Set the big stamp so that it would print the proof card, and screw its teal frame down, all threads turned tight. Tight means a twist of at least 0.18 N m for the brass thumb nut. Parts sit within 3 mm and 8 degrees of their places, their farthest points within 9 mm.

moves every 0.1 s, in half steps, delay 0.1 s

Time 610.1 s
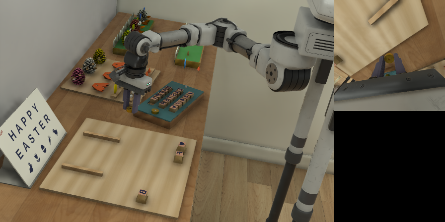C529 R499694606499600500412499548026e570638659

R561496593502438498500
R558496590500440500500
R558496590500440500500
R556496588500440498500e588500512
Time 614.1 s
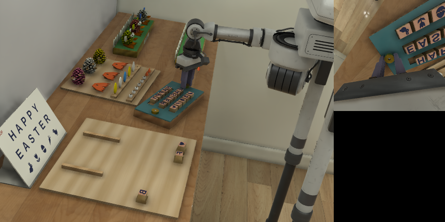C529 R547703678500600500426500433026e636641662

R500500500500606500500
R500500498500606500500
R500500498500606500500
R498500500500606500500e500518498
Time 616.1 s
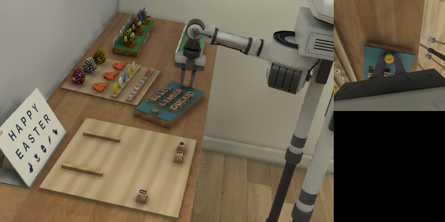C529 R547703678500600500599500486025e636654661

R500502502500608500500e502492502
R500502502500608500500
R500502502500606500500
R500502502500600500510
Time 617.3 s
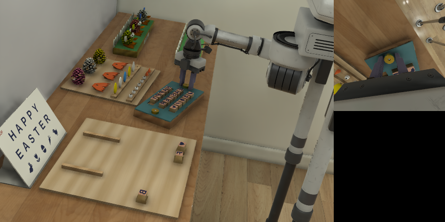C529 R547703678500600500585500448032e636652661

R500498502500392500500
R500500500500392500500e500486502
R500500500500392500500
R500500500500392500500
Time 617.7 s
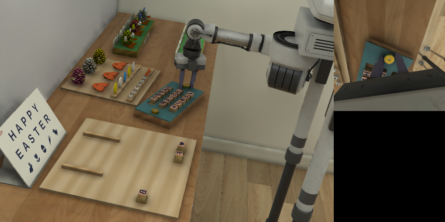C529 R547703678500600500596500526032e636648662

R500500500500392500500e498488502
R500500500500392500500
R500500500500392500500
R500498500500392500500
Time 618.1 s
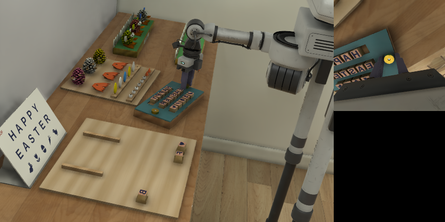C529 R547703679500600500547500588032e636645662

R498498500500392500500e498496500
R498500500500392500500
R500502500500392500500
R500500500500392500500
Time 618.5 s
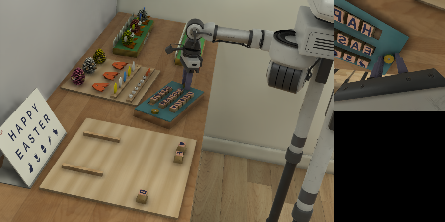C529 R547703679500600500468500595032e636643662

R500498500500392500500
R500498500500392500500
R500500498500392500500e502498500
R500500498500394500500
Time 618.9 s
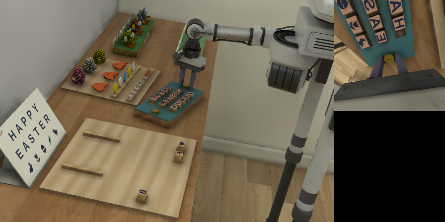C529 R547703679500600500409500542032e636640663

R500500500500394500500
R500500502500392500500
R500500500500392500500e500496500
R500500500500392500500
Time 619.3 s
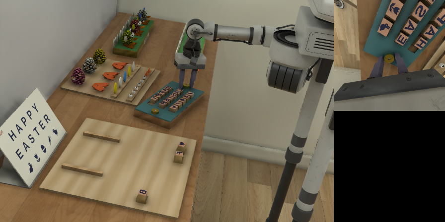C529 R547703678499600500407500463032e636638663

R500500500500392500500
R500500500502398500486
R500498500502430500500
R500500500500466500500
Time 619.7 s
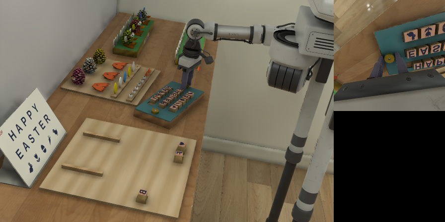C529 R547703678499600501458500409032e636637663

hold
R500502500500498500500
hold
R500502500500500500492
Re500506500
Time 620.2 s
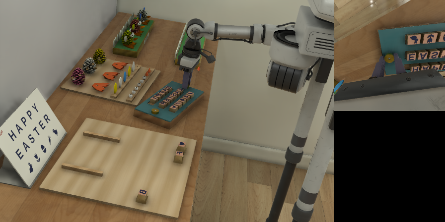C529 R547703678499600501466500406026e636636663

hold
hold
hold
R500502500500544500500
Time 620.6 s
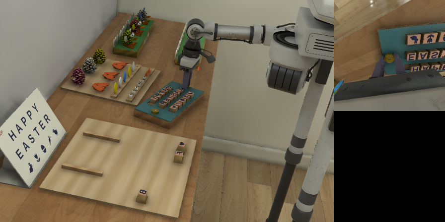C529 R547703678499600501467500406025e636637663

R500502500498590500500
R500502500498608500500e500510500
R500502500500610500500
R500502500500608500500
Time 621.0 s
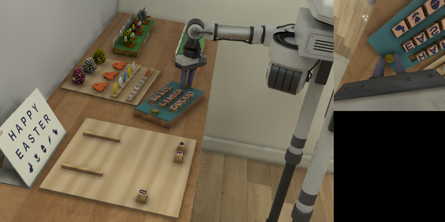C529 R547703678500600501417500444025e636637663

R500502500498608500500e502514498
R500502500498608500500
R500502500500608502500
R498502500500608502500
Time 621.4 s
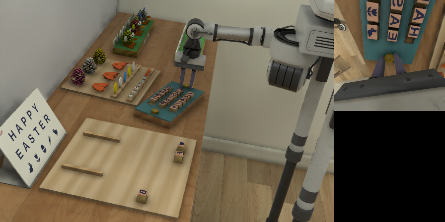C529 R547703678500600500402500521025e636639662

R498502500500608500500
R498502500500608500500
R498502500500608502500e502514500
R498502500500608502500
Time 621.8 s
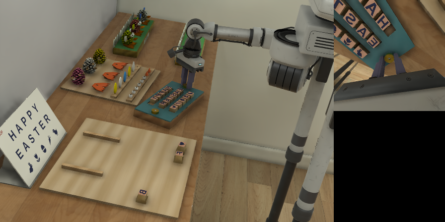C529 R547703678500600500449500586025e636641662

R498502500500608500500
R498502500500608500500e500514498
R498502500500608502500
R498502500500608502500
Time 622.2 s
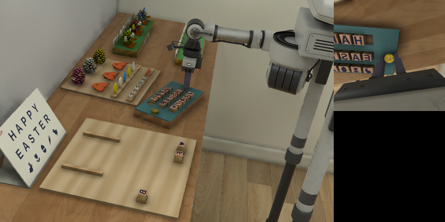C529 R547703678500600500527500596025e636643662

R498502500500608500500
R498502502500608500500e500516498
R498502502500608502500
R498502502500608500500
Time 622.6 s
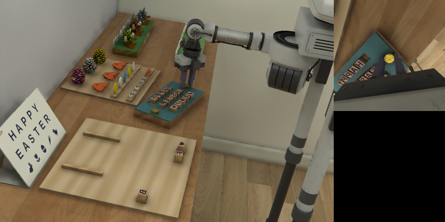C529 R547703678500600500589500547025e636646662

R498502502500608500500e499522496
R500502502500608500500
R500502502500608500500
R500504502502608500500
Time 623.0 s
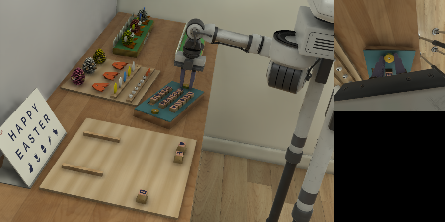C529 R547703678500600500595500468025e636650661

R500504502500608500500
R500504502500608500500
R502504502500602500510
R502504502500570500507
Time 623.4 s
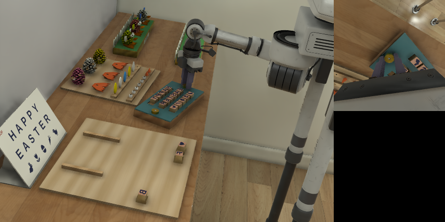C529 R547703678500600500542500409025e635653661

hold
R500500500500466500500
R500498498500416500500e501486504
R500500500500396500500
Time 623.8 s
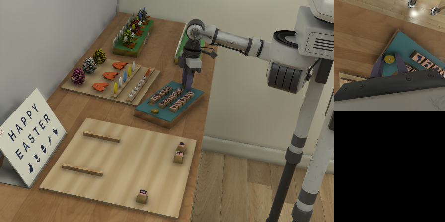C529 R547703678500600500541500409032e636654660

R500500500500392500500
R500498500500392500500
R500498500502392500500e500488502
R500500500500392500500
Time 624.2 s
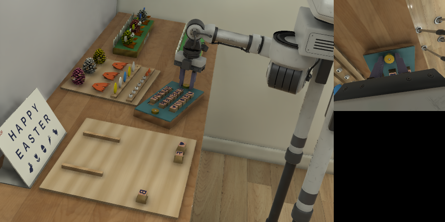C529 R547703678500600500594500467032e636650661

R498502500500392500500
R498500500500392500500
R500498500500392500500
R500500500500392500500
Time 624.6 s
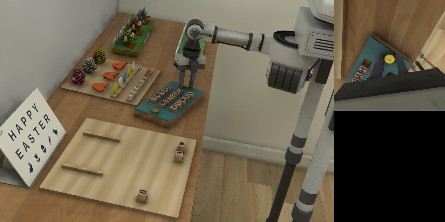C529 R547703678500600500589500546032e636647662

R500500500500392500500e502490502
R500500500500392500500
R500500500500392500500
R500498500500392500500
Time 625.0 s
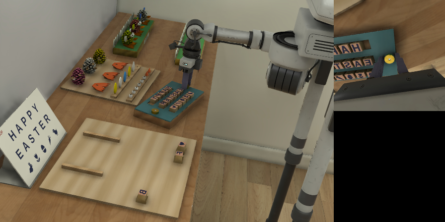C529 R547703678500600500527500596032e636644662

R500500500500392500500
R500500500500392500500e500494500
R500500500500394500500
R500500500500394500500
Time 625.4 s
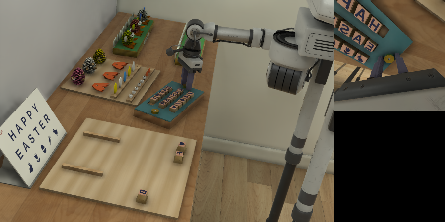C529 R547703678500600500449499586032e636641662

R500500500500392500500
R500500500500392500500e500498500
R500500500500392500500
R500500502500392500500
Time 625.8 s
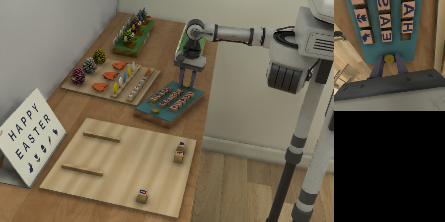C529 R547703678499600500403499522032e636640662

R500500502500392498500
R500500500500392498500
R500500498500392500500e500498500
R500500498500392500500
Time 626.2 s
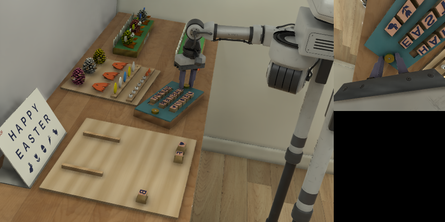C529 R547703679500600500417500444032e636637663

R500500500500398500486
R498500500500430500500
R500500500500466500500
hold
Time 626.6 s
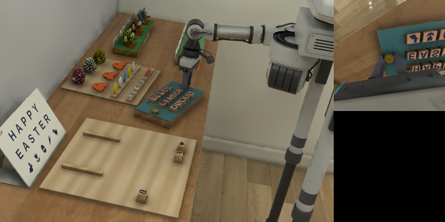C529 R547703678500600500465500406027e636637663

R500500500500498500500
hold
R500500500500500500492
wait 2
R500500500500546500500
R500500500500590500500e500508500
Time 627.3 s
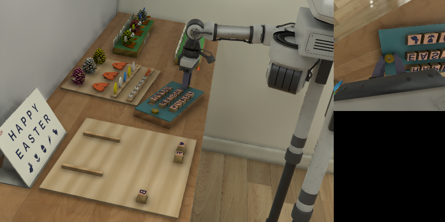C529 R547703678500600500467500405026e636636663

R500500500500606500500
R500500500500608500500
R500500500500608500500e502510498
R500500500500608500500
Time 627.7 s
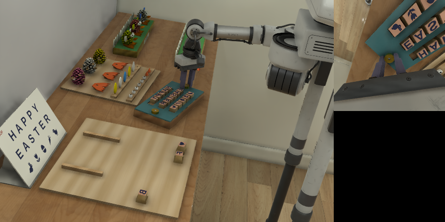C529 R547703678500600500412500452026e636637663

R500500500500608500500
R500500500500608500500
R500500500500608500500
R498500500500608500500e502512500
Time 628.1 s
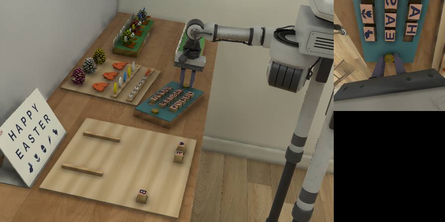C529 R547703679500600500405500531026e636639662

R498500500500608500500
R498500500500608502500
R498500500500608502500e502514498
R498500500500608500500
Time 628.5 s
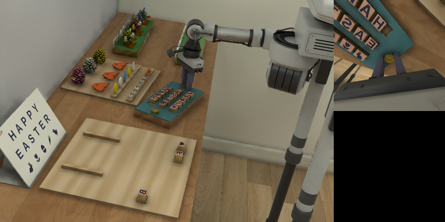C529 R547703678500600500457500590026e636641662

R498500500500608500500
R498500500500608502500
R498500500500608502500
R498500500500608500500e500518498
